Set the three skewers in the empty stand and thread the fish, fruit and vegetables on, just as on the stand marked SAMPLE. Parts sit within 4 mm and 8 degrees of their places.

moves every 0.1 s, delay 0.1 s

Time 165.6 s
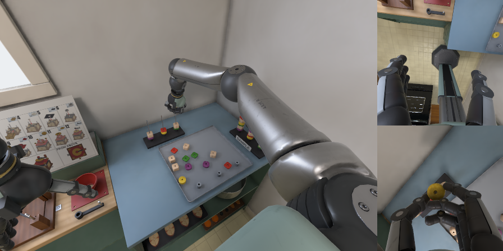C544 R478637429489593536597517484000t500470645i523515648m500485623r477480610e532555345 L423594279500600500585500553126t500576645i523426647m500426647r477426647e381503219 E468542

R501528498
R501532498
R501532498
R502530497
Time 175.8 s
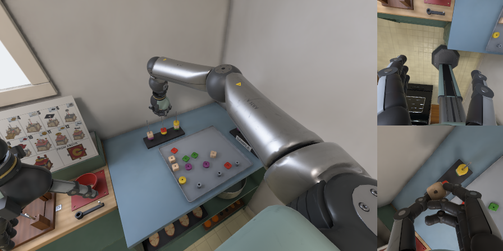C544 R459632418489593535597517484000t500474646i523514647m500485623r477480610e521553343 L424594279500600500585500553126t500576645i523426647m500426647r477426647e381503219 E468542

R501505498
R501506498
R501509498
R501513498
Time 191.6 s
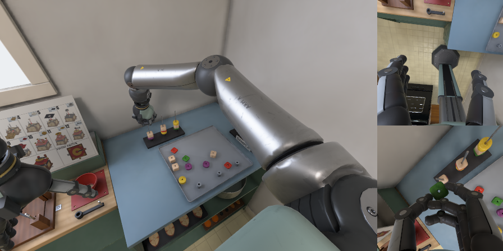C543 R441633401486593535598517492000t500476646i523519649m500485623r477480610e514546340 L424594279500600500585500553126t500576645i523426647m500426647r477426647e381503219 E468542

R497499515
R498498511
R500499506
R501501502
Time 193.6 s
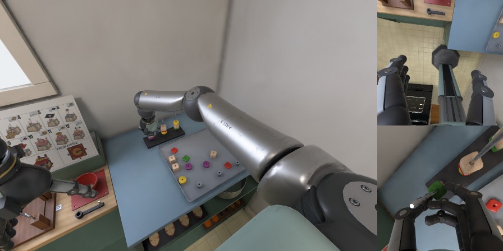C543 R442660408486593535598518493000t500475646i523518649m500485623r477480610e506566337 L424594279500600500585500553126t500576645i523426647m500426647r477426647e381503220 E468542

R504501500
Ri500501500
hold
Rt500495500i500496499
Rt500493501
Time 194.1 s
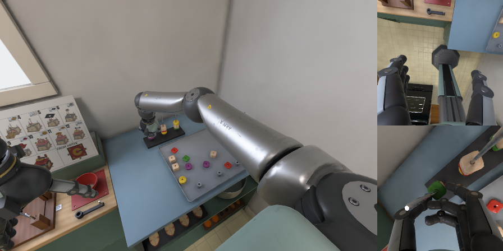C543 R442660408486593535598518493000t500473647i523518649m500485623r477480610e506566337 L424594279501600500585500553126t500576645i523426647m500426647r477426647e381503220 E468542

Rt500492501
Rt500492501i500498499
Rt500493500
Ri500499499
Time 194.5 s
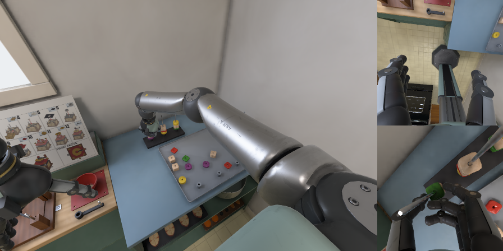C544 R443661408486593535598517493003t500464648i523514647m500485623r477480610e506566337 L424594279500600500585500553126t500576645i523426647m500426647r477426647e381503219 E468542

Rt500497499i500499499
Rt500498498
Rt500498498
Rt500497498
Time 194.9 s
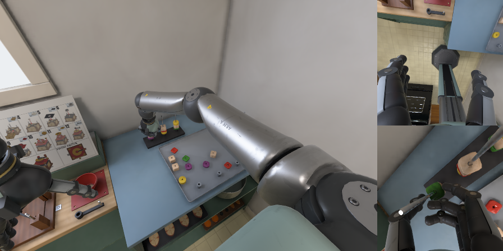C543 R443661408486593535598517493006t500461646i523513647m500485623r477480610e506566337 L424594279500600500585500553126t500576645i523426647m500426647r477426647e381503219 E468542

hold
hold
hold
R505495493
R509492488
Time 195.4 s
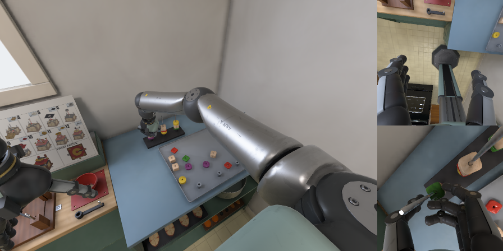C543 R443660407486593535598517493009t500459645i523513646m500485623r477480610e508565338 L424594279501600500585500553126t500576645i523426647m500426647r477426647e381503219 E468542

R515491485500499500500
R522495482500496500500
R531498481500491500500
R538503480499486500500
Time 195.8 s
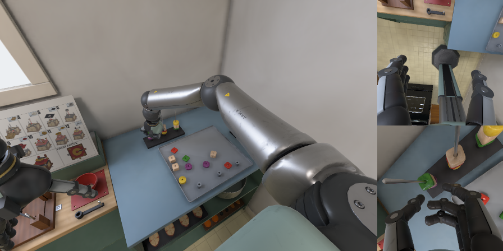C543 R452658400484593534599517499009t500459645i523513646m500485623r477480610e524558344 L424594279501600500585499553126t500576645i523426647m500426647r477426647e381503219 E468542

R540506482499483501500e549489508
R539507484499482501500e544494505
R538507484499482500500e547502502
R537508485500483500500e546507500
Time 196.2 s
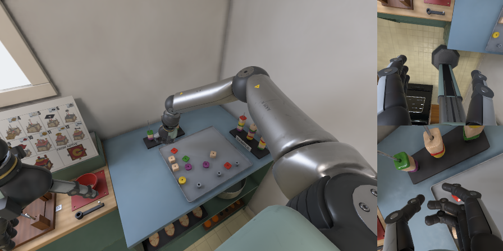C543 R469662393476593528595517525009t500459645i523513646m500485623r477480610e546556346 L423595279500600500585500553126t500576645i523426647m500426647r477426647e381503220 E468542

R533509486500485500500
R528510488500489500500
R519510491500493500500e519511497
R511508495e514512497
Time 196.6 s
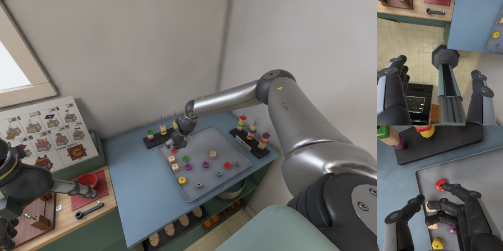C543 R481667388471593524589517542009t500459645i523513646m500485623r477480610e560558345 L423594279500600500585500553126t500576645i523426647m500426647r477426647e380503220 E468542

R505505497499499500500
R501503499
R500502499
hold
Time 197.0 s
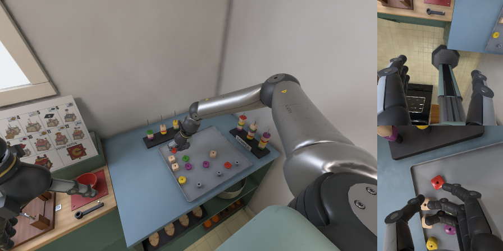C543 R483669387471593523589518542009t500459645i523513646m500485623r477480610e561560345 L423594279500600500585500553126t500576645i523426647m500426647r477426647e381503219 E468542

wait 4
R499498499
hold
hold
hold
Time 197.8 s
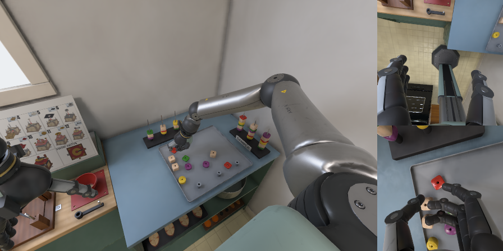C543 R482668387471593523589518542009t500459645i523513646m500485623r477480610e561560345 L423594279500600500585500553126t500576645i523426647m500426647r477426647e381503219 E468542

R498504502
R495510506
R494516508
R494520508
